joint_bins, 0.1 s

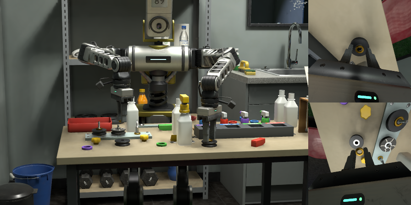R joints 99 18 -106 56 -75 84 -80, 577 -137 101, -1 0 -100, -89 -45 0, 24. L joints 96 18 -120 47 -66 74 81, 600 198 33, 0 0 -100, 83 -56 0, 40. Torso joints 342. Base. Camera 2453 14 464, -99 -1 -16, -1 100 0

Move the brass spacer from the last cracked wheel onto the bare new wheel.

124 126 127 125 127 125 127 0 128 128 128 128 128 128 128 92 128 128 128 128
